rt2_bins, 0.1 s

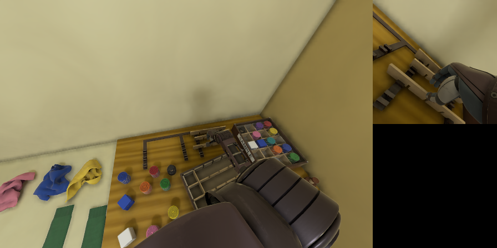R 392 -386 901, 0 0 -100, 95 -32 0, 20, tips 13 23 104, 20 55 106, 5 56 105, -8 34 55, -18 32 50. Base. Camera 114 -43 1586, 54 -32 -78, -52 -85 0

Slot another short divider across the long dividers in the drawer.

0 128 128 126 128 128 128 193 128 128 128 128 128 128 128 128 128 128 128 128 128 128 128 128 128 128
